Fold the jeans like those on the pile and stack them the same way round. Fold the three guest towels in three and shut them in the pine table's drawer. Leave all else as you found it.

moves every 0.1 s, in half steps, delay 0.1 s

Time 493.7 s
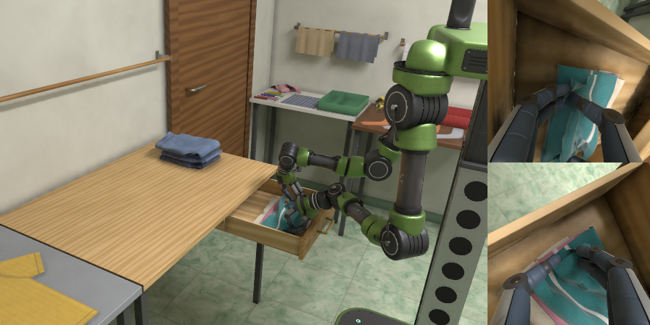C524 R561724660540592492556469423023t500479646i512520647m488519646e632665629 L552723603464591519412459526000t500506642i512494645m488493645e617668507

R501510497
Rm500501501
hold
R502502499
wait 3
R505502497501494506500t500496500i500502500m500502500
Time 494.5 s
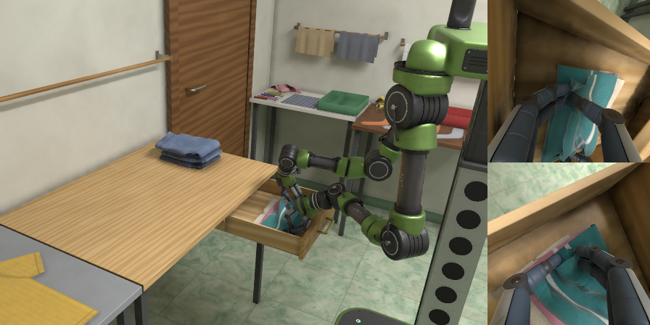C524 R560725659539592493557470424023t500480645i512520647m488520647e632665629 L552723603464591519412459526000t500506642i512494645m488493645e617668507

R509504495502490513500t500494500i500504500m500505500
R512504494504486516500t500493501
R512502494504486516500t500492501i500504500m500507500
R511502495504486516500t500491501i500503500m500506500
R511502495503488514500t500490501i500504500m500507500
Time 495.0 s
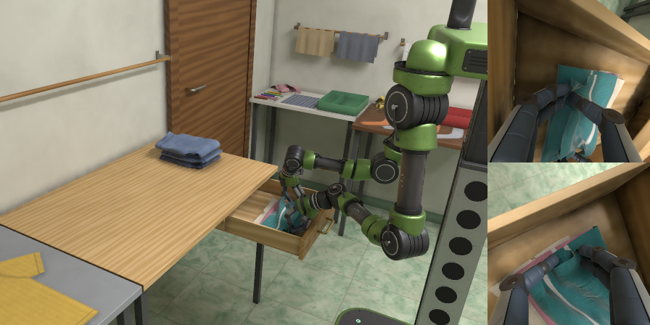C524 R562726658532595497564476427032t500475645i512524647m488525646e638667627 L552722603463591519412459526000t500506642i512494645m488493645e617668507

R509502495502490513500t500490501i500504500m500506500
R511502495504490512500t500489501i500505500m500507500
R509502495503490510500m500506500
R511504495503490510500t500490500i500505500m500504500
R509504495503492510500t500491500m500501500
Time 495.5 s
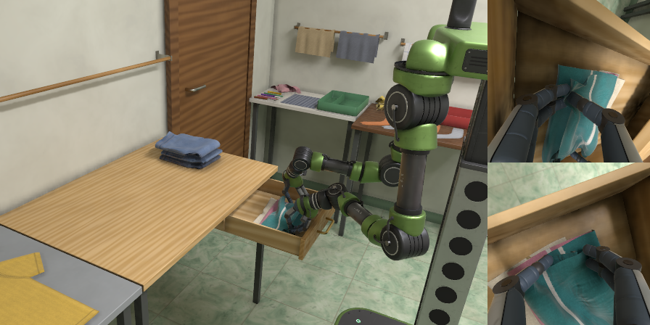C524 R563726658524597501571483432048t500467645i512530647m488534646e646668625 L552723603464591519412459526000t500506642i512494645m488493645e617668507

R512504496503492510500t500490500i500505500m500501500
R510504497502492508500i500503500
R512504496504494507500t500491500i500505500m500503500
R509502495503494505500i500503500
R509502495503494505500t500495501
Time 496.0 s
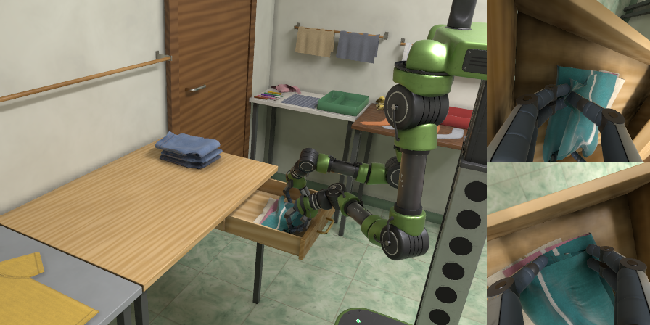C524 R564726657518598505575490435060t500458645i512536647m488536646e651669624 L552723603464591519412459526000t500506642i512494645m488493645e617668507

Rt500498500i500499499m500499500
Rt500508500i500494499m500494500
Rt500517498i500488498m500488498
Rt500524496i500484497m500484497
Rt500518497i500488498
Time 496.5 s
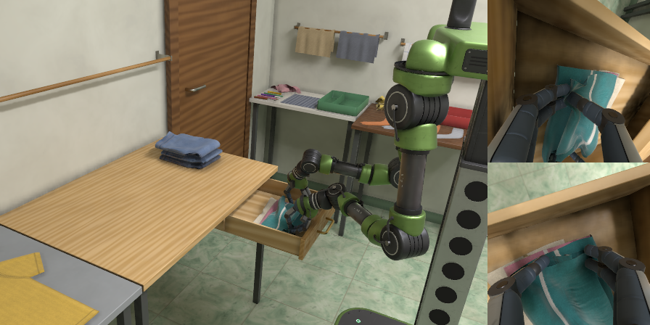C524 R565726657515599506577492437046t500466644i512529645m488529645e654669623 L552723603464591519412459526000t500506642i512494645m488493645e617668507

Rt500508499i500492500m500493500
Rt500501501m500496501
Rt500498502m500498501
Ri500500501
hold
R502500499t500498501i500501501m500500501
Rt500497501i500502501m500501501
Rt500493501i500507501m500507501
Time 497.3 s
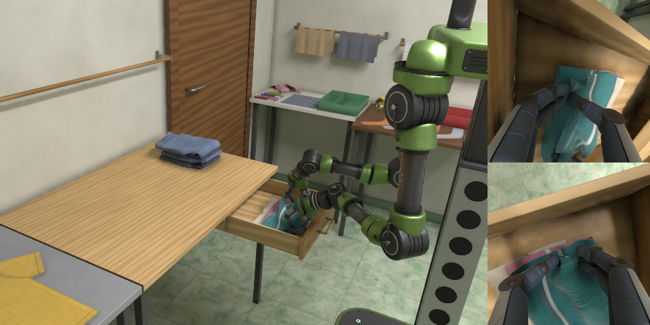C524 R565726657516599506577491437026t500476644i512519646m488520646e654669623 L552723603464591519412459526000t500506642i512494645m488493645e617668507

Rt500488501i500515501m500514501
Rt500486501i500516500m500516500
Rt500488501i500512500
Rt500490501m500506500
Rt500492500
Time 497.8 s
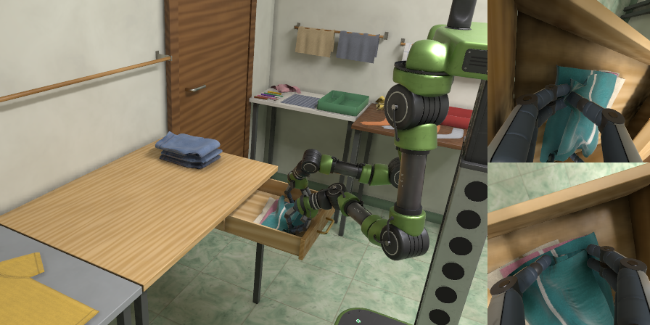C524 R565726656516599506577492437055t500464645i512536647m488536646e654669623 L552722603464591519412459526000t500506642i512494645m488493645e617668507

Rt500494500
Rt500495500
hold
Rt500498501
hold
Rt500499501
Rt500499500
Rt500499500
Rt500500501
Rt500500501
Rt500501500
hold
R503500501
R504494500497502499500
